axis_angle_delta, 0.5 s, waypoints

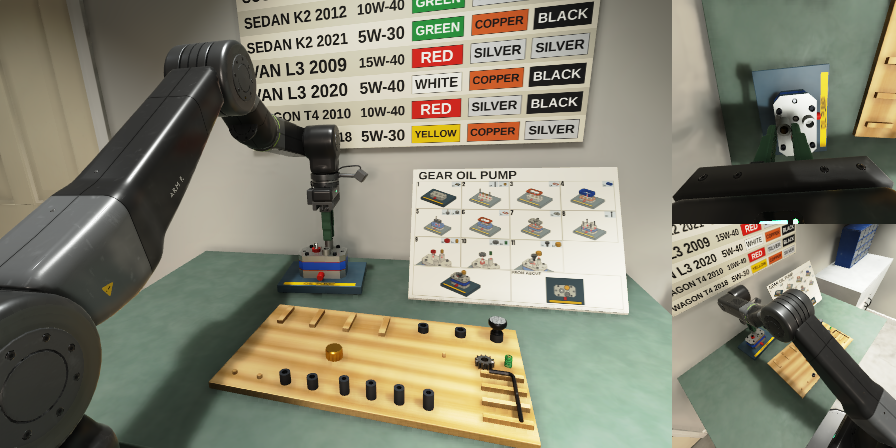R 784 -56 119, 0 0 -100, -100 -8 0, 20. Base. Camera -94 -308 410, 93 25 -28, 24 -97 -5

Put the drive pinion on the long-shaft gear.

position: -2.6 -2.7 4.1; rotation: -0.01 0.01 -1.00 4.3; gripper: 3.9
base: 0.0 0.0 0.0
